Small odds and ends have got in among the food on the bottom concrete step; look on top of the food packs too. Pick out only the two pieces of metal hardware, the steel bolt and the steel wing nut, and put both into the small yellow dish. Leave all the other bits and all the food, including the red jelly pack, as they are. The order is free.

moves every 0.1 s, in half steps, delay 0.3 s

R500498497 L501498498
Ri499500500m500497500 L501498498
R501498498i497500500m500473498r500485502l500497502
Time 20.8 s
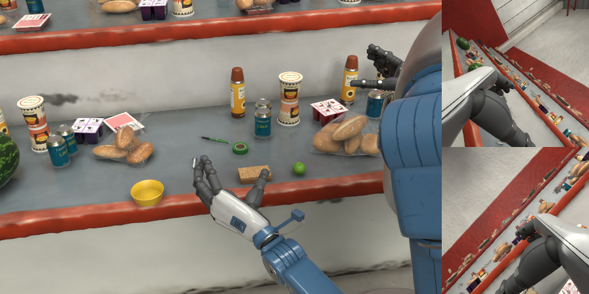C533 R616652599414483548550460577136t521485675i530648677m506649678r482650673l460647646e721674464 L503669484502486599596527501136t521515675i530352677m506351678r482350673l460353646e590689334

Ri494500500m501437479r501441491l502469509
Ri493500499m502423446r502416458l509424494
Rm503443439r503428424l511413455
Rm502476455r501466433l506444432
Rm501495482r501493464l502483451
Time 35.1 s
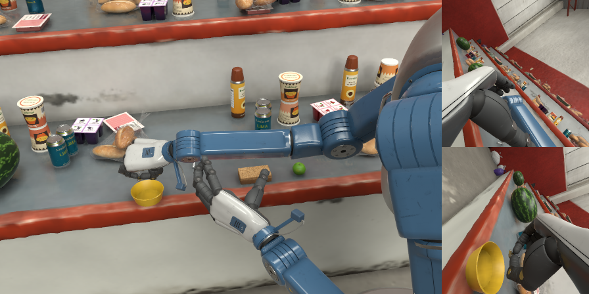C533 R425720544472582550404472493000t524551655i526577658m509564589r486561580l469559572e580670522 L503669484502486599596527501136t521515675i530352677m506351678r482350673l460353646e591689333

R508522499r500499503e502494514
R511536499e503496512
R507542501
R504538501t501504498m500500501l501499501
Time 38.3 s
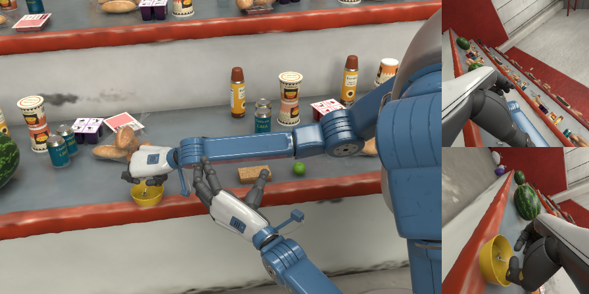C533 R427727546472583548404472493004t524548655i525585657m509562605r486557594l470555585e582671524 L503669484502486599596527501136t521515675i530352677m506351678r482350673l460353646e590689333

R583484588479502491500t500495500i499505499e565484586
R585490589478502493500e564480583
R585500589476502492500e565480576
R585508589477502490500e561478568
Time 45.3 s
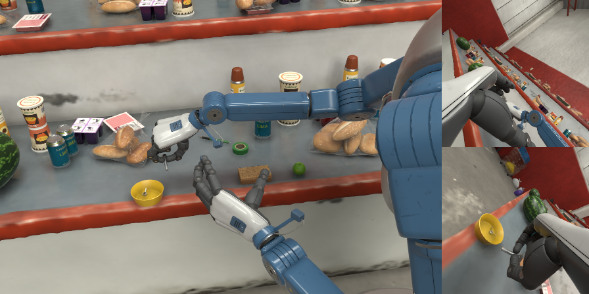C533 R443717559470590530408480466000t525554654i526577657m509564589r486561580l468560572e598661555 L503669484502486599596527502136t521515675i530352677m506351678r482350673l460353646e591689333

R457516438515486504500
R470524457510490503500
R484526475508492503500
R496518489
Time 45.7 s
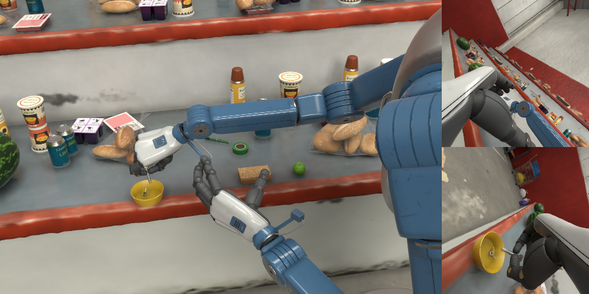C533 R430718544463584539414484451000t525554654i526577657m509564589r486561580l468560572e587659548 L503669484502486599596527502136t521515675i530352677m506351678r482350673l460353646e591689333

hold
hold
hold
hold
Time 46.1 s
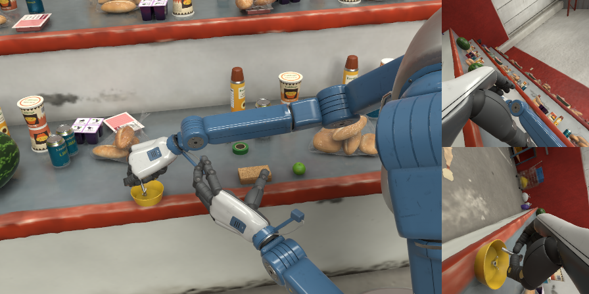C533 R426722539460582541417486447000t525554654i526577657m509564589r486561580l468560572e582659543 L503669484502486599596527502136t521515675i530352677m506351678r482350673l460353646e590689333

hold
hold
R503498502
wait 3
R501512498
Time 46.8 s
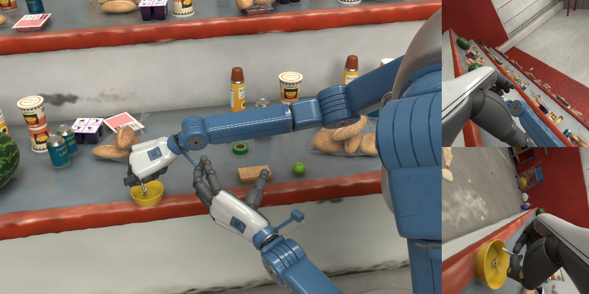C533 R426722539460582541417485447000t525554654i526577657m509564589r486561580l468560572e583659543 L503669484502486599596527502136t521515675i530352677m506351678r482350673l460353646e590689333

R500526497
R500538497
R501534498
R503528500
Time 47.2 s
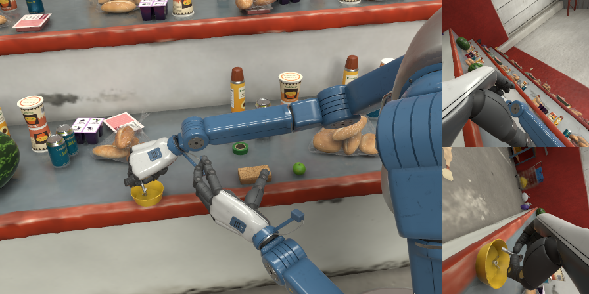C533 R426724539460582541416485447000t525554654i526577657m509564589r486561580l468560572e582659543 L503669484502486599596527501136t521515675i530352677m506351678r482350673l460353646e590689333

R503518500t501504498i501496499
R501508498t500501499i500499499
Rt500499500i500501500
hold
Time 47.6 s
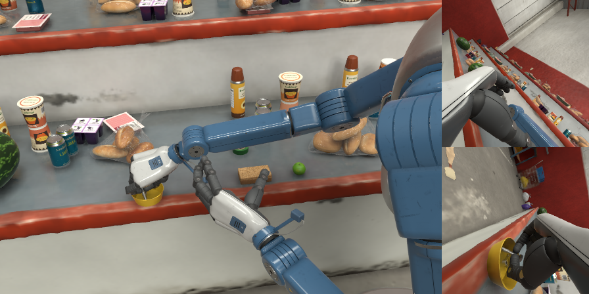C533 R426731539460582541416485447000t525554654i526577657m509564589r486561580l468560572e581660540 L503669484502486599596527502136t521515675i530352677m506351678r482350673l460353646e590689333

Rt500499500i500501500
Rt500498500i500502500
Rt500496500i499504500m500499502r500499501l500499501
Rt500495500i499506500m500499507r500497504l501497504
